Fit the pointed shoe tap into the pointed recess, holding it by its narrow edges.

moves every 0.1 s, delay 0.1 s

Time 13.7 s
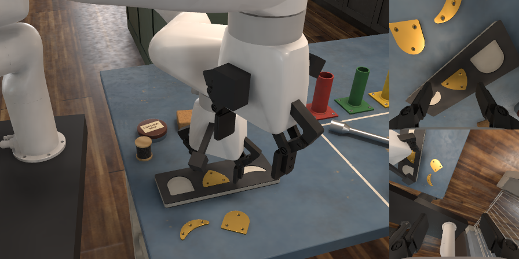C536 R520582352500600500564500423089e437521284 L514637407500600500409500542084e428525442

L492460504495500490500
L490464505493500485500
L485469507492500482500
L485470506492500482500
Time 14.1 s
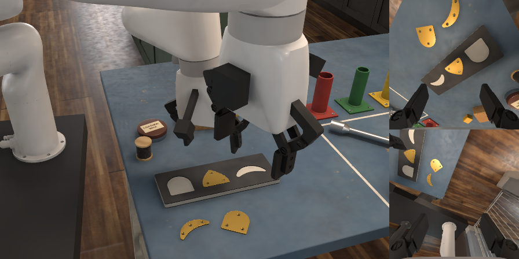C536 R520582352500600500564500423089e437521284 L510621409516598492411518541089e416520454

L483473507494500486500
L484476507495500490500
L489485505
hold
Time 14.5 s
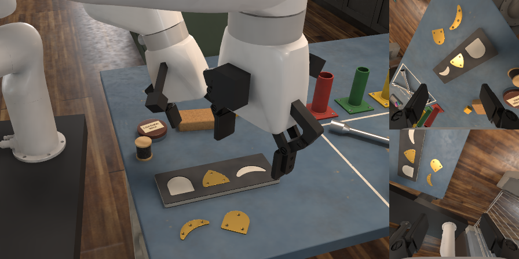C536 R520582352500600500564500423089e437521284 L504611412534593484416538539089e398522469

L500500500
L501500500500500500500
hold
L500500500
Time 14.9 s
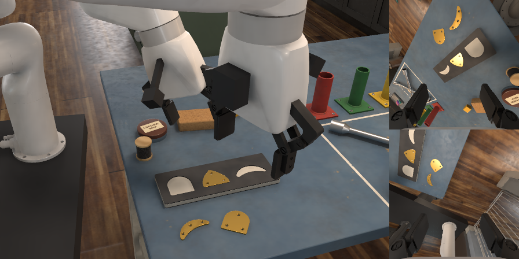C536 R520582352500600500564500423089e437521284 L503610412535592484416538539089e396522471

hold
hold
hold
hold
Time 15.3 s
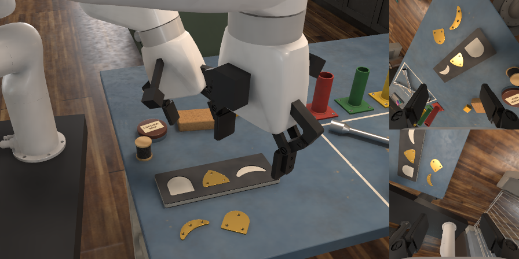C536 R520582352500600500564500423089e437521284 L503610412535592484416538539089e396522471

hold
hold
hold
hold
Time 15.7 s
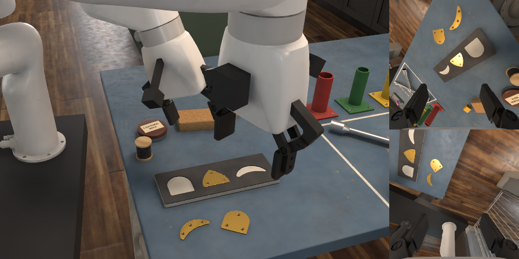C536 R520582352500600500564500423089e437521284 L503610412535592484416538539089e396522471

done
